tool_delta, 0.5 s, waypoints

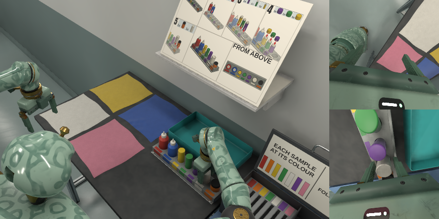R 158 905 647, 0 100 0, 74 0 68, 50. L -461 740 787, 1 100 -1, 47 0 88, 110. Base. Camera 962, 0 66 75, 100 0 0

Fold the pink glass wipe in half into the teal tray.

R500500490500500500504 L493499505500500500493
